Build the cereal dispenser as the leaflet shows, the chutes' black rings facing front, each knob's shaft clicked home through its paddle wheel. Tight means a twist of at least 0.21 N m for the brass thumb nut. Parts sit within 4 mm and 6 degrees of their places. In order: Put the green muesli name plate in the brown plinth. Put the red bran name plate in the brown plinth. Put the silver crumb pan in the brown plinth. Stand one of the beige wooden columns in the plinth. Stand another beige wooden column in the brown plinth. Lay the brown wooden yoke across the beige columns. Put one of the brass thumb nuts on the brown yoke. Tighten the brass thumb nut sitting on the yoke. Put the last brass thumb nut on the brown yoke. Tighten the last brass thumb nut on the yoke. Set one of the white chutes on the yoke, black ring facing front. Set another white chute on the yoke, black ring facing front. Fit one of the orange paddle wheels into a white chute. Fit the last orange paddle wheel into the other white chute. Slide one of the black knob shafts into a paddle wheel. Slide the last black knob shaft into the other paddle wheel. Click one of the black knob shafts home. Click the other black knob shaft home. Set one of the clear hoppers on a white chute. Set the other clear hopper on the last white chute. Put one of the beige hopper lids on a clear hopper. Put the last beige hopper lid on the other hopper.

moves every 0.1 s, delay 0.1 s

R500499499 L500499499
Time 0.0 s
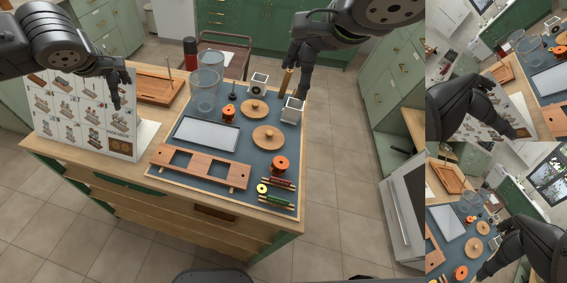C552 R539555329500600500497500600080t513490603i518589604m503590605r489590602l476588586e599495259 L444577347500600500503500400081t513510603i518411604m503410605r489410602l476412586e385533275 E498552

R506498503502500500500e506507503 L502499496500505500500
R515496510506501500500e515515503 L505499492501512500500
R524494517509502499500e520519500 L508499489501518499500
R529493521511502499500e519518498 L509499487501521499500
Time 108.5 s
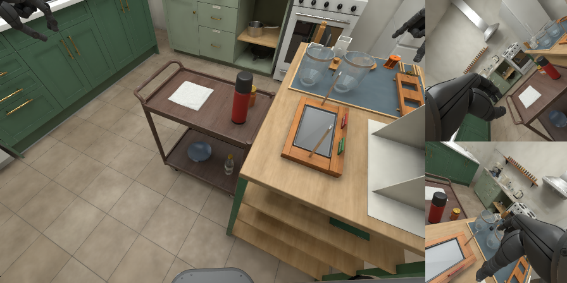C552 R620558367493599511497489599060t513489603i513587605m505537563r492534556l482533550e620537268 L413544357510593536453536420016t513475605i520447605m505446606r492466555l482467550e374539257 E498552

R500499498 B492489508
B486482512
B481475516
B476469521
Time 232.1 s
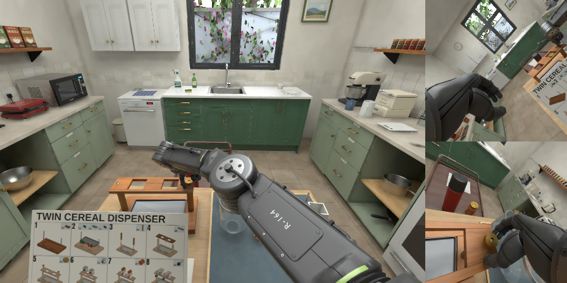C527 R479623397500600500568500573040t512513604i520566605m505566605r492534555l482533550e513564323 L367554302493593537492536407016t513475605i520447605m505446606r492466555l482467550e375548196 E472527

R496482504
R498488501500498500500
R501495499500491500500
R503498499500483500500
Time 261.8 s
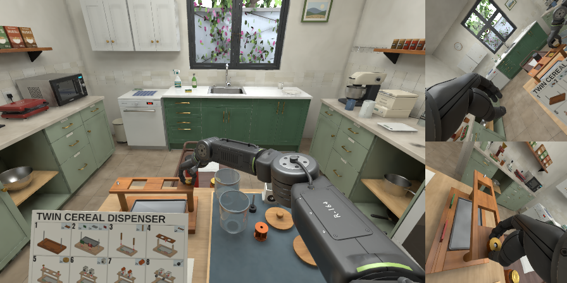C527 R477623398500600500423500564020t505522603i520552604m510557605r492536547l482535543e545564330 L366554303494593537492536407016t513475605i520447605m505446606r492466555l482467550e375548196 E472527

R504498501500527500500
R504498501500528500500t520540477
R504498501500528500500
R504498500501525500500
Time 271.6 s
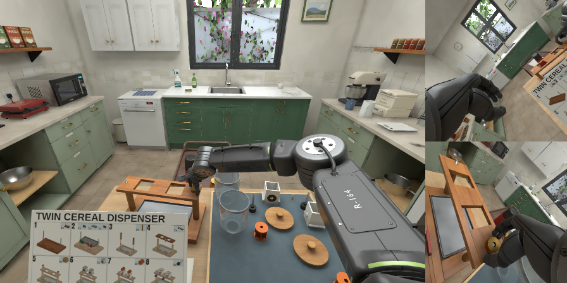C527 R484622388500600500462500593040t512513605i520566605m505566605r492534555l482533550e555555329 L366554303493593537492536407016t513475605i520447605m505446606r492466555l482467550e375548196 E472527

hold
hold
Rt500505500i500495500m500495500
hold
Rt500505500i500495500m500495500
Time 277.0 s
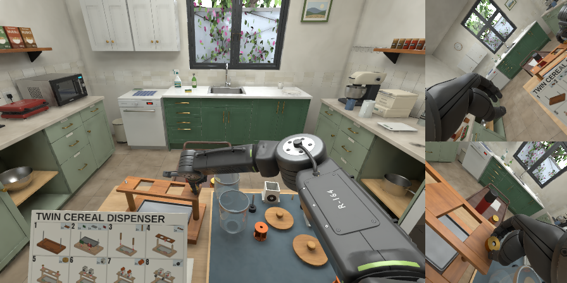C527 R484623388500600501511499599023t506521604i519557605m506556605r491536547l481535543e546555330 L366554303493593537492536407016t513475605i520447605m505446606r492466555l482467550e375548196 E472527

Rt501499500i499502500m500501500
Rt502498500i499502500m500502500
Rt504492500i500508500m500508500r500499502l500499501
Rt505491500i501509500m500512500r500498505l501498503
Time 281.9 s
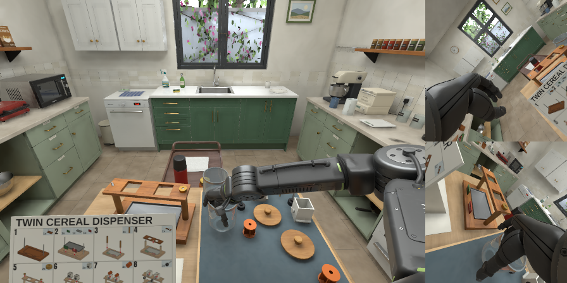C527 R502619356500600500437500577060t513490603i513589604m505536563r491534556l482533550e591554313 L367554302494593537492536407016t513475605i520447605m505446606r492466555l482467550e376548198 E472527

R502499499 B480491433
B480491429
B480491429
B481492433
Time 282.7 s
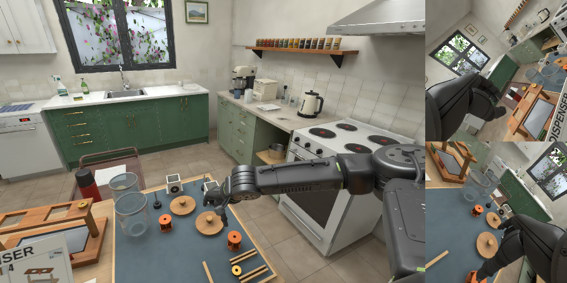C527 R502619356500600500437499577060t513490603i513589604m505536563r491534556l482533550e587554316 L366553303493593537492536407016t513475605i520447605m505446606r492466555l482467550e374548198 E472527

B496498487
hold
hold
hold
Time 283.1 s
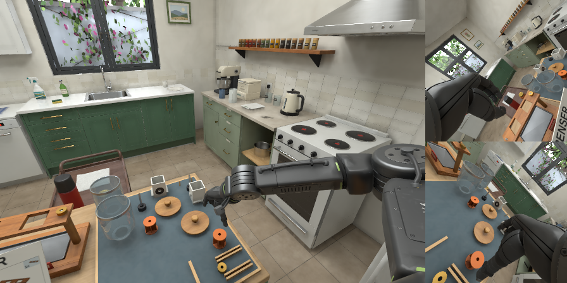C527 R502619356500600500437500577060t513490603i513589604m505536563r491534556l482533550e586554317 L366554303493593537492536407016t513475605i520447605m505446606r492466555l482467550e375548196 E472527

hold
hold
hold
hold
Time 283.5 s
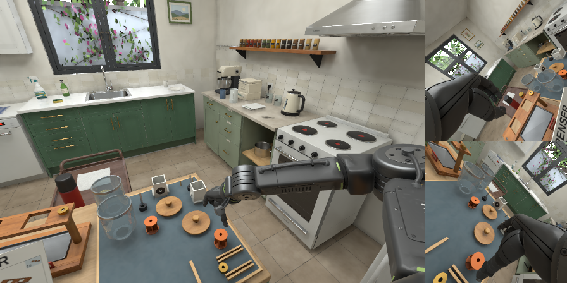C527 R502619356500600500437500577060t513490603i513589604m505536563r491534556l482533550e587554317 L366554303493593537492536407016t513475605i520447605m505446606r492466555l482467550e375548196 E472527

hold
hold
E497514
E492541
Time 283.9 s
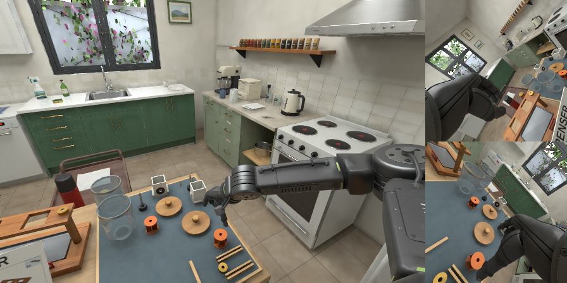C527 R502619356500600500437500577060t513490603i513589604m505536563r491534556l482533550e587554317 L366554303493593537492536407016t513475605i520447605m505446606r492466555l482467550e375548196 E472527

E486570
E483586
E484580
E490555
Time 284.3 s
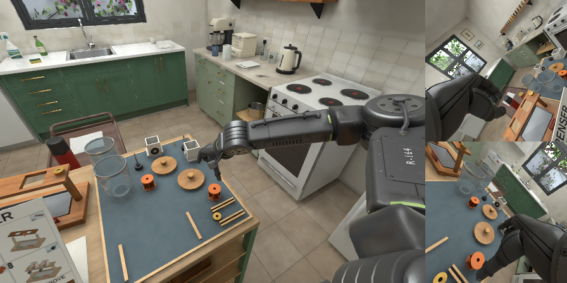C544 R494612358500600500432500574060t513490603i513589604m505536563r491534556l482533550e581547324 L362547297491593536498536407016t513475605i520447605m505446606r492466555l482467550e377541191 E469544

hold
hold
hold
hold
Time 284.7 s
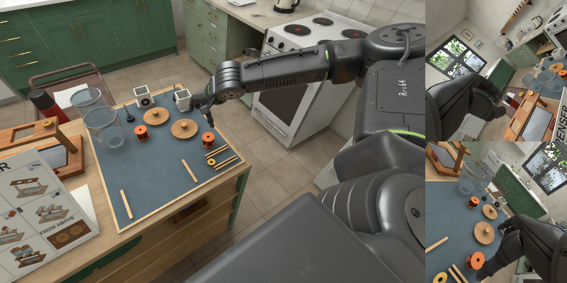C552 R491609360500600500430500572060t513490603i513589604m505536563r491534556l482533550e579544328 L360544295490593536500536407016t513475605i520447605m505446606r492466555l482467550e378538190 E467552

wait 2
R501499499500493500500t500502501i500498501
R502500499500485500500t500507501i499493501
R502501499500479500500t500512501i499489501
R502502498500477500500t500511501i500489501
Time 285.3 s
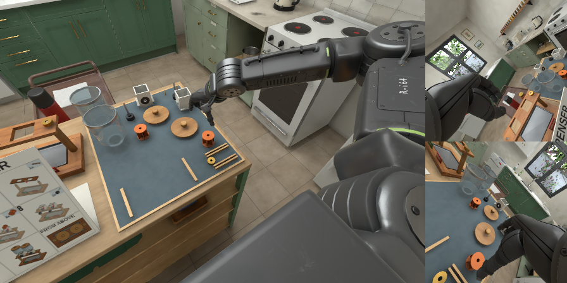C552 R491609360500600500424500565054t513494604i513584605m505536563r491534556l482533550e580544327 L360544295490593536500536407016t513475605i520447605m505446606r492466555l482467550e378538190 E467552

R503505496500476500500i500488500
R503508494500476500500t500504499i500489500
R505513492500476501500t500503498i500496500
R506516489500476501500t500507499i500496500
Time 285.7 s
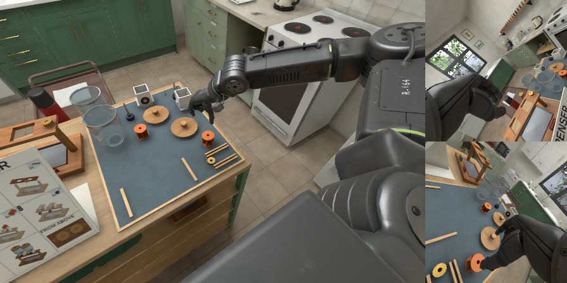C552 R492611359500600500410500543036t513504605i513569605m505536563r491534556l482533550e581545327 L360544295490593536500536407016t513475605i520447605m505446606r492466555l482467550e378538190 E467552

R507520487500476501500t500502500i501494500
R508524485501475500500t501518498i502477495m500500498r500500498l500500499e499508501
R509528483501475500500t500503500i500501500m500500499r501500500l500500501e497509502
R510531481500475500500l500500501
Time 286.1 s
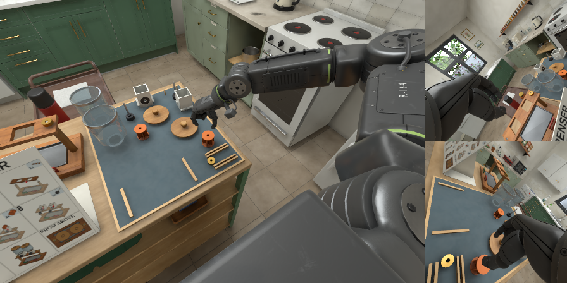C552 R494618355500600500402500518017t513516604i514555603m505536562r491534555l482533549e581547327 L360544295490593536500536407016t513475605i520447605m505446606r492466555l482467550e378538190 E467552

R510532480500476500500i499511502m500500501r500500501
R510532480500476500500
R509530481500475500500
R509528483500475500500
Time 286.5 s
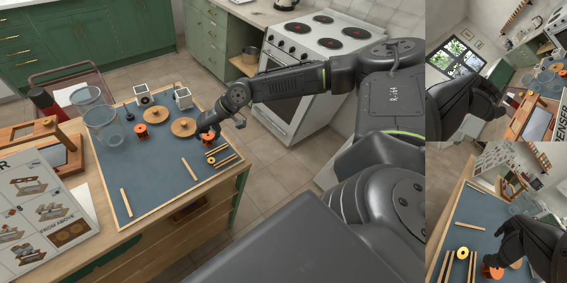C552 R496628349500600500400500491027t513512605i513566606m505536562r492534555l482533550e580552327 L360544295490593536500536407016t513475605i520447605m505446606r492466555l482467550e378538190 E467552

R508526484500475501500
R508523485500477501500
R505516489500483501500
hold
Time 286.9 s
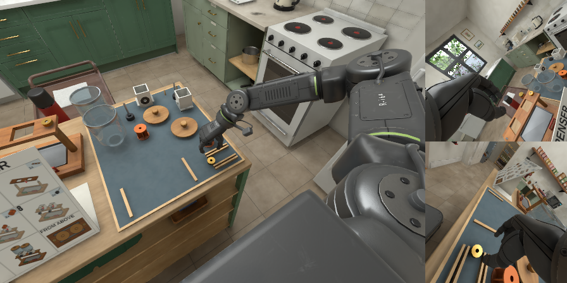C552 R499637344500600500406500465027t513512605i513566606m505536562r492534555l482533551e579557328 L360544295490593536500536407016t513475605i520447605m505446606r492466555l482467550e378538190 E467552

hold
hold
R501500499
hold
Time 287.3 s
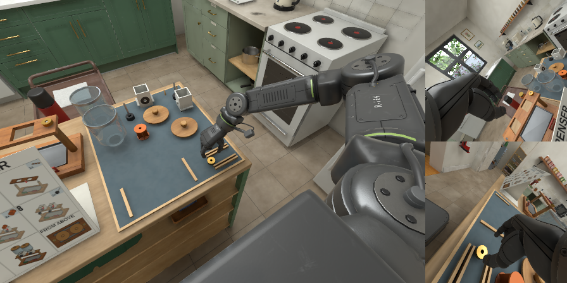C552 R499638343499600500408499460027t513512605i513566606m505536562r492534555l482533551e578558328 L360544295490593536500536407016t513475605i520447605m505446606r492466555l482467550e378538190 E467552

R501502499
R501512499501500499500
R501524499
R501531499e487512505
R501531499
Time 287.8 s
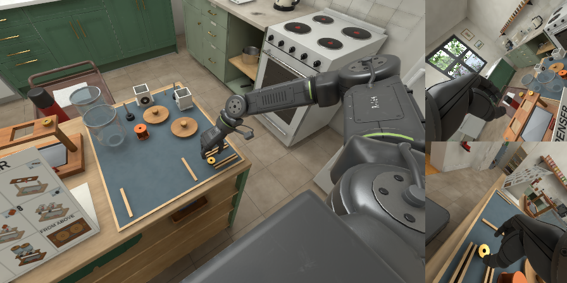C552 R499643343500600500408500460027t513512605i513566606m505536562r492534555l482533551e576560329 L360544295490593536500536407016t513475605i520447605m505446606r492466555l482467550e378538190 E467552

R501526499
R501520499
R501512499
hold
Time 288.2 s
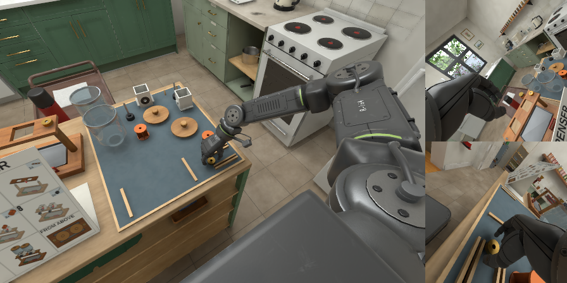C552 R499651343500600500408500460027t513512605i513566606m505536562r492534555l482533551e574563330 L360544295490593536500536407016t513475605i520447605m505446606r492466555l482467550e378538190 E467552

hold
hold
hold
Rt500506500i500495500
hold
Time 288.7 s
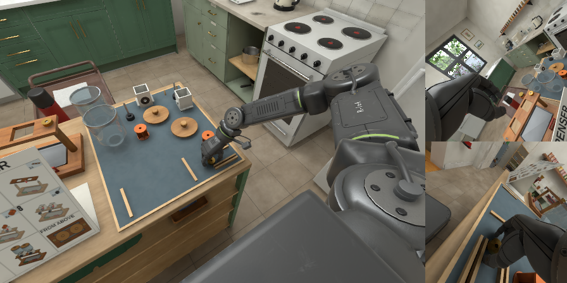C552 R499652343500600501408501460025t513513605i513565606m505536562r492534555l482533551e573564330 L360544295490593536500536407016t513475605i520447605m505446606r492466555l482467550e378538190 E467552

Rt500506500i500494500
Rt500505500i500493500
Rt500504500i500494500
Rt500504500i500493500
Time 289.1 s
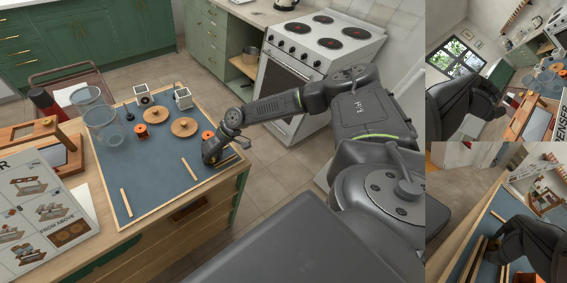C552 R499652343500600501408501460015t513519605i513558606m505536562r492534555l482533551e573564330 L360544295490593536500536407016t513475605i520447605m505446606r492466555l482467550e378538190 E467552

Rt500501499i500497499
Rt500506499i501492498m500500499r500500499l500500499
Rt501512497i502488496m500500497r500500498l501500498
Rt501516496i502485496r500500497
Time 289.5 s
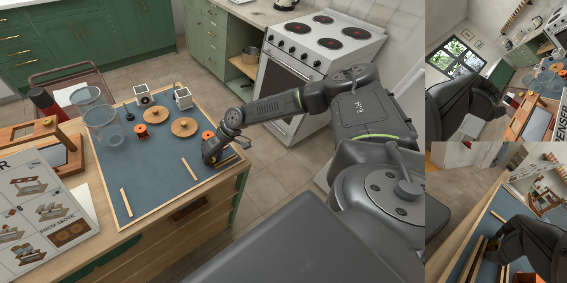C552 R499652343500600501408501460013t513520605i513555605m505536561r492534555l482533550e573564330 L360544295490593536500536407016t513475605i520447605m505446606r492466555l482467550e378538190 E467552

Rt501516496m500500497l501500498
Rt501516495i502485495m500500497r500500498l501500498
Rt501516496r500500498l501500498
Ri502484495m500500497r500500498l500500498
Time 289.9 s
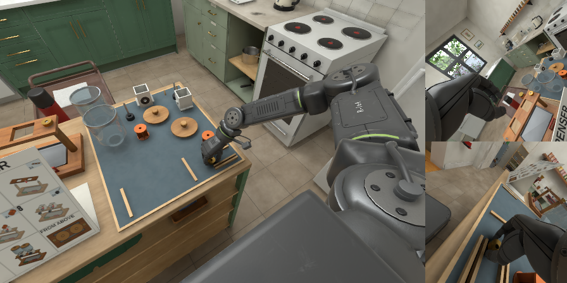C552 R499652343500600501408501460012t513521604i513555605m505537557r492533552l483533547e573564330 L360544295490593536500536407016t513475605i520447605m505446606r492466555l482467550e378538190 E467552

Rt501516496r500500498l500500498
Rt501517495m500500498r500500498l500500498
Rm500500498r500500498
R501493500500501500500
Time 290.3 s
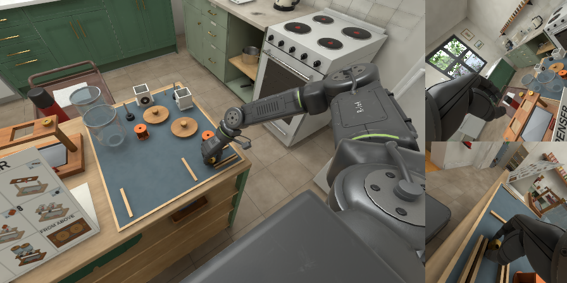C552 R499652343500600501408501460012t513521604i512555606m505537555r492533549l482533545e573564330 L360544295490593536500536407016t513475605i520447605m505446606r492466555l482467550e378538190 E467552

R503480502500502500500
R507470507500507500500i503483494m500501499r500501499l500501499
R512465514500513500500
R517465521500519500500
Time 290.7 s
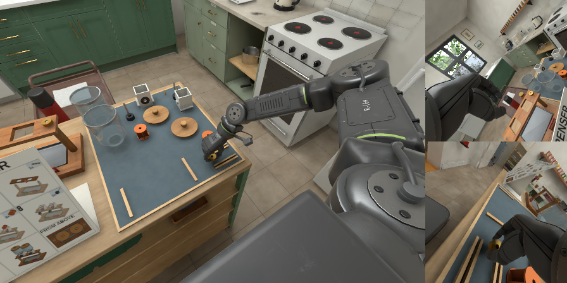C552 R501645345500600500406501466012t513521604i513555605m505537553r492534548l482534544e578560328 L360544295490593536500536407016t513475605i520447605m505446606r492466555l482467550e378538190 E467552

R520466526500522500500e521481490
R521466530500523500500r499501499l500501499
R521465534500524500500
R521463537500524500500
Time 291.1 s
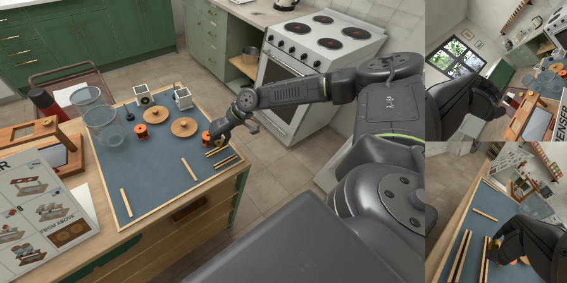C552 R507634354501600500401501490012t513521604i513555605m505538553r491535547l482535543e585554324 L360544295490593536500536407016t513475605i520447605m505446606r492466555l482467550e378538190 E467552

R521460541500524500500
R520458545500524500500r500501500
R519458549500524500500
R518459552500524500500
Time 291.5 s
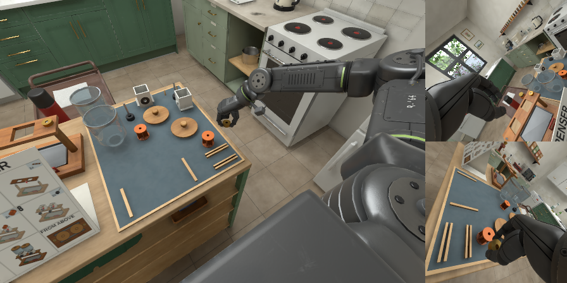C552 R514622369501600500401501517012t513521604i513555605m505538553r491535547l482535543e589551321 L360544295490593536500536407016t513475605i520447605m505446606r492466555l482467550e378538190 E467552

R515461555500524500500
R512464557501524500500
R509468560501524500500e479487513
R507471560501524500500
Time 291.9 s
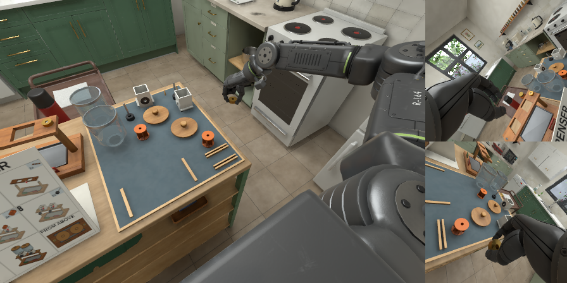C552 R518610387500600499409501542012t513521604i513555605m505538553r491536547l482535543e586548324 L360544295490593536500536407016t513475605i520447605m505446606r492466555l482467550e378538190 E467552

R505475559501524500500
R503479555501524500500
R501483550501524500500
R499488543501524500500
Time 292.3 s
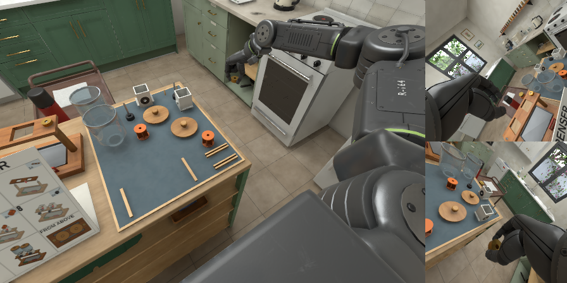C552 R520603405500600499423501564012t513521604i513555605m505538553r491536547l482535543e576545329 L360543295490593536500536407016t513475605i520447605m505446606r492466555l482467550e378538190 E467552

R498492536501524500500
R497495530501524500500
R497498526501524499500e470493510
R497499520501520499500
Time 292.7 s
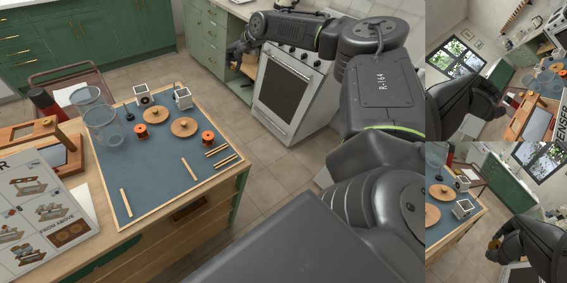C552 R519601416499600499443501582012t513521604i513555605m505538553r491536547l482535543e567543333 L360543295490593536500536407016t513475605i520447605m505446606r492466555l482467550e378538190 E467552

R497499512
hold
R499499501501502500500
hold
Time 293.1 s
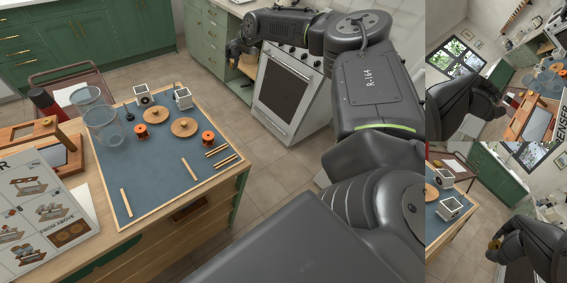C552 R518601419500600499452501588012t513521604i513555605m505538553r491536547l482535543e564542334 L360544295490593536500536407016t513475605i520447605m505446606r492466555l482467550e378538190 E467552

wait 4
R500499498
hold
hold
hold
B501501505
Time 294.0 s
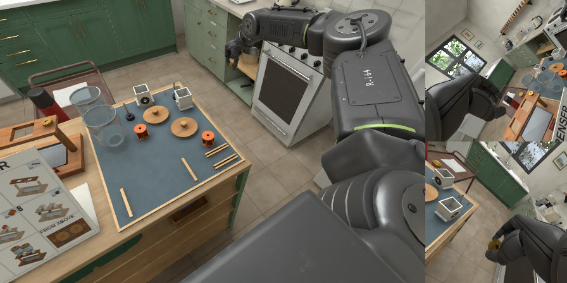C552 R518601419500600500452500588012t513521604i513555605m505538553r491536547l482535543e563542334 L360544295490593536500536407016t513475605i520447605m505446606r492466555l482467550e378538190 E467552

B503502513
B505503523
R498499498 B507504532
B508506540
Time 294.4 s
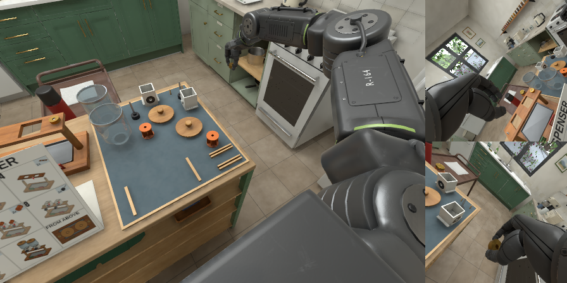C552 R518601419500600500452500588012t513521604i513555605m505538553r491536547l482535543e560542335 L360543295490593536500536407016t513475605i520447605m505446606r492466555l482467550e377538188 E467552

B510507548
B511508555
B513509562
B514510567
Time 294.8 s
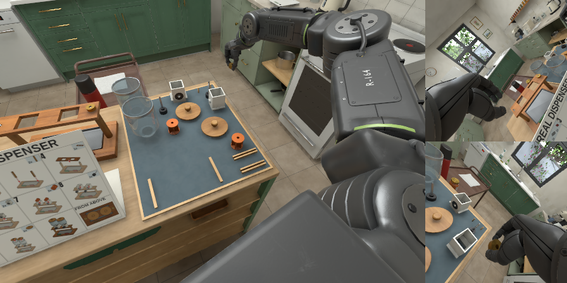C552 R518601419500600500452500588012t513521604i513555605m505538553r491536547l482535543e559542336 L360544295490593536500536407016t513475605i520447605m505446606r492466555l482467550e377538187 E467552

B515510572
B515511576
B516512578
B516512579
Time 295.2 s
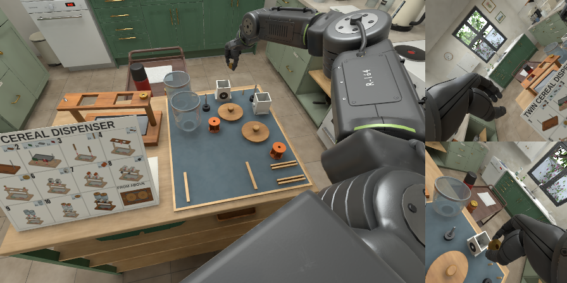C552 R518602419500600499452500588012t513521604i513555605m505538553r491536547l482535543e559542336 L360544295490593536500536407016t513475605i520447605m505446606r492466555l482467550e377538186 E467552

Rt502516496i502484495 B516512580
B516512580
B516511577
B515511574
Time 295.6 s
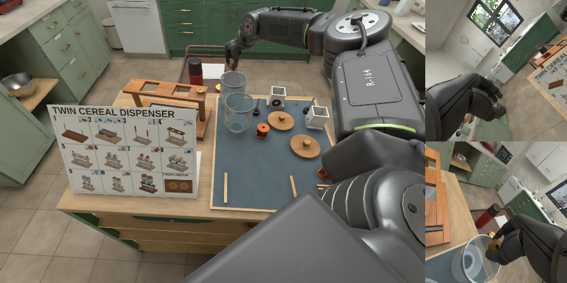C552 R518601419500600500452500588012t513521604i512555605m505538553r491536547l482535543e559542336 L360544295490593536500536407016t513475605i520447605m505446606r492466555l482467550e378538186 E467552

B514511570
B513510565
B512508559
B511507552
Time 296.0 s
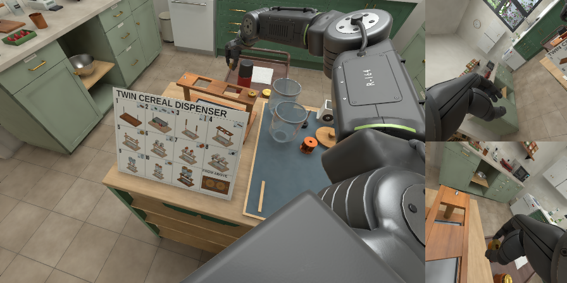C552 R518601419500600500452500588012t513521604i512555606m505538553r491536547l482535543e561542335 L361544295490593536500536407016t513475605i520447605m505446606r492466555l482467550e378538187 E467552

B509506545
B507505537
B506504528
B504503518
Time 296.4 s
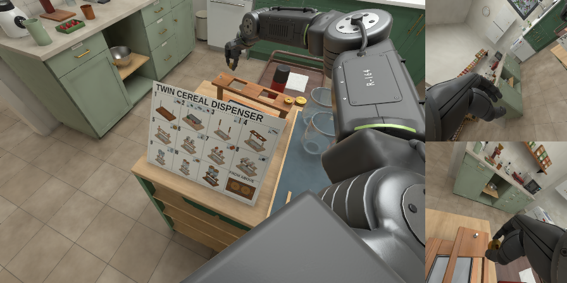C552 R518601419500600500452500588012t513521604i512555606m505538553r491536547l482535543e563542334 L361544295490593536500536407016t513475605i520447605m505446606r492466555l482467550e378538188 E467552

B502501509
hold
hold
hold
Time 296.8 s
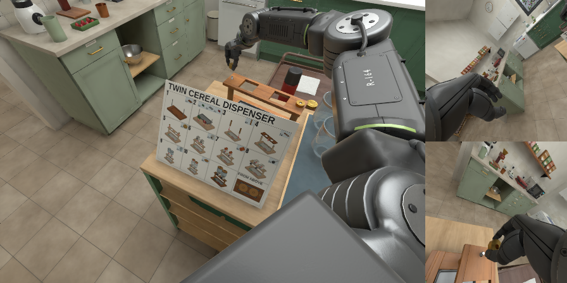C552 R518601419500600500452500588012t513521604i512555606m505538553r491536547l482535543e564542334 L361544295490593536500536407016t513475605i520447605m505446606r492466555l482467550e378538190 E467552

hold
hold
hold
hold
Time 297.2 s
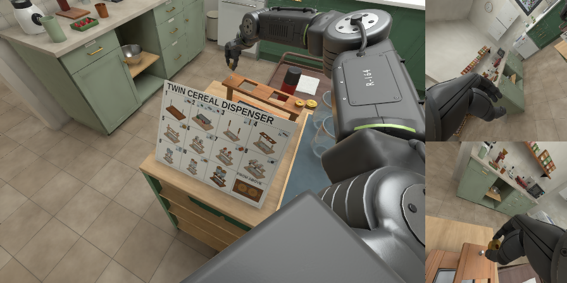C552 R518601419500600500452500588012t513521604i512555606m505538553r491536547l482535543e563542334 L360544295490593536500536407016t513475605i520447605m505446606r492466555l482467550e378538190 E467552

hold
R501499498500501500500
R501501498500506500500t500516495
R500504498500513500500e498502501
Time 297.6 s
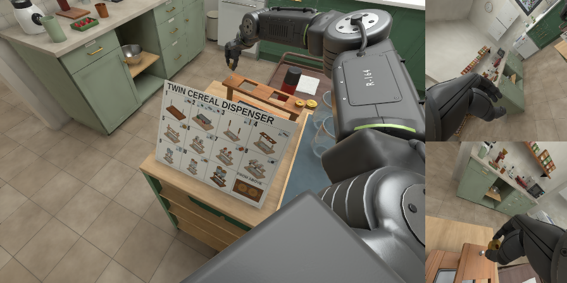C552 R518601419500600499454500589012t513521604i512555606m505538553r491536547l482535543e563542334 L360544295490593536500536407016t513475605i520447605m505446606r492466555l482467550e378538190 E467552

R500509498501518500500e498503501
R500514498501520500500e497506501
R501513498501520500500e496507502
R501510498500519500500e495508502
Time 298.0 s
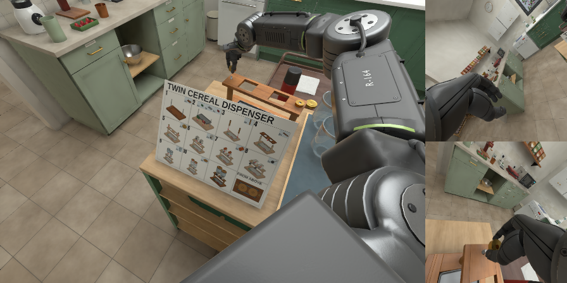C552 R518605419500600500473500596012t513522604i512555606m505538553r491536547l482535543e563543334 L360544295490593536500536407016t513475605i520447605m505446606r492466555l482467550e378538190 E467552

R501505499500515500500e494505502
hold
hold
hold
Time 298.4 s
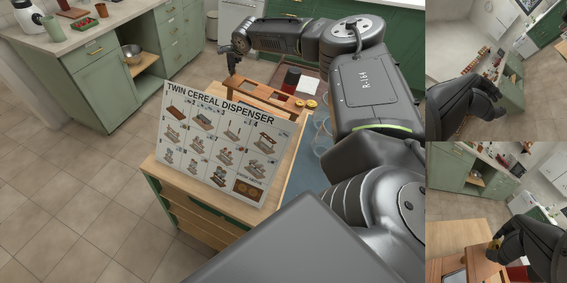C552 R518607419500600500485500599012t513522604i512555606m505538553r491536547l482535543e563544334 L360544295490593536500536407016t513475605i520447605m505446606r492466555l482467550e378538190 E467552

hold
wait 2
R500502498
R500504498
R500506497
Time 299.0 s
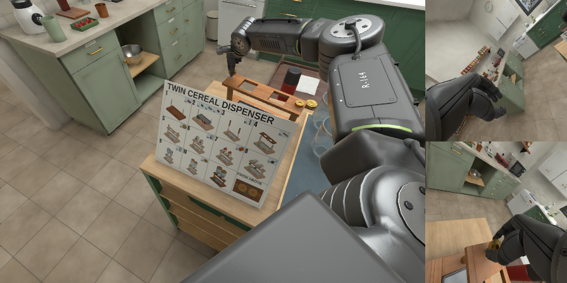C552 R518607419500600500485500599012t513522604i512555606m505538553r491536547l482535543e562545335 L360544295490593536500536407016t513475605i520447605m505446606r492466555l482467550e378538190 E467552

R500506497
R500507498
R500507498
R500507499
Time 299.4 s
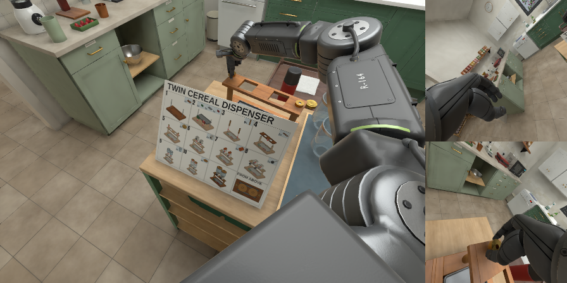C552 R518610419500600500485500599012t513522604i512555606m505538553r491536547l482535543e562546335 L360544295490593536500536407016t513475605i520447605m505446606r492466555l482467550e378538190 E467552

R500506498
R501504498
R501502499
hold
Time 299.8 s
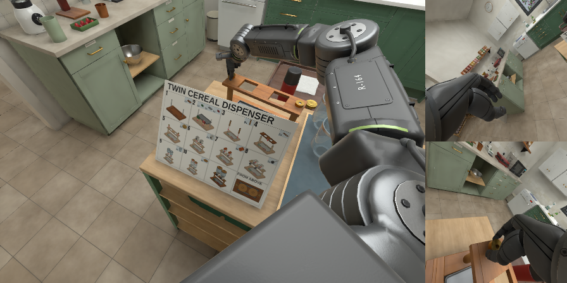C552 R518611419500600500485500599012t513522604i512555606m505538553r491536547l482535543e562546335 L360544295490593536500536407016t513475605i520447605m505446606r492466555l482467550e378538190 E467552

hold
hold
R501501499500511500500
R501501499500523500500
R501501499500532500500
